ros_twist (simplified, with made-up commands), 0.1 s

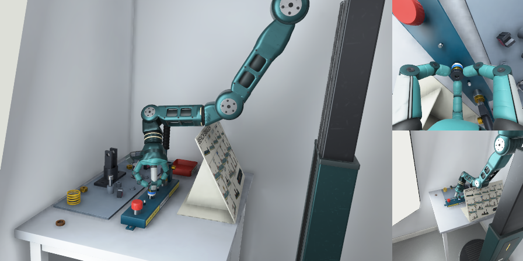R 446 106 64, 0 0 -100, 46 -89 0, 27, tips 0 -24 136, 18 10 137, -18 10 137. Base. Camera 54 1152 563, 23 -94 -25, -96 -25 8

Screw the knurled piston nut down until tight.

twist: {linear: {x: 0.000, y: 0.000, z: 0.000}, angular: {x: 0.00, y: 0.00, z: 0.00}}
gripper: {position: 0.035}
thumb: {thumb_x: 0.000, thumb_y: 0.000, thumb_z: 0.000}
index: {index_x: -0.003, index_y: -0.010, index_z: 0.001}
middle: {middle_x: 0.002, middle_y: -0.009, middle_z: 0.000}
cmd_vel: {linear: {x: 0.000, y: 0.000}, angular: {z: 0.00}}
